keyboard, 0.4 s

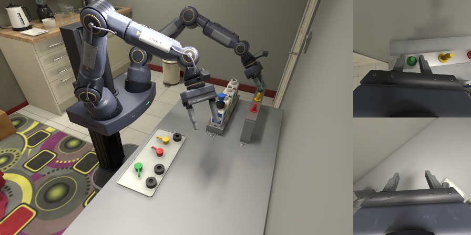R 103 456 555, 29 79 -55, -88 0 -47, 72. L 446 550 970, 52 76 -38, -59 0 -81, 38. Base. Camera 722, 0 62 79, 100 0 0

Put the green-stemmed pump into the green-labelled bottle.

L> f4 x14
